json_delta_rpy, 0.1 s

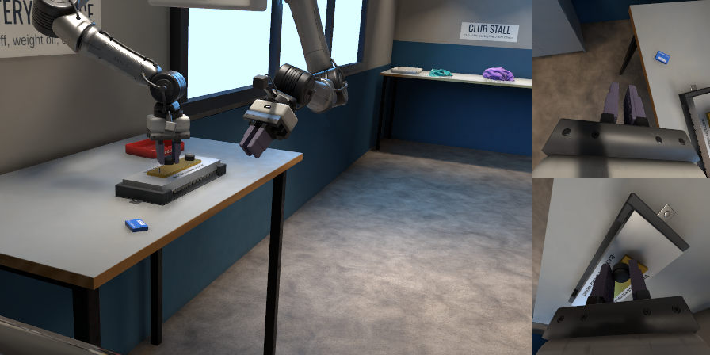R 345 42 93, -1 0 -100, 63 -78 0, 25. L 493 302 179, 64 -31 -71, -44 -90 0, 12. Base. Camera 1587 646 442, -93 -26 -27, -29 96 5

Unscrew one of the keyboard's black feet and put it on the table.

{"right": {"position": {"x": 3.8, "y": 10.2, "z": -1.4}, "rotation": {"roll": 0.0, "pitch": -0.2, "yaw": -10.9}, "grip": 0.00}}
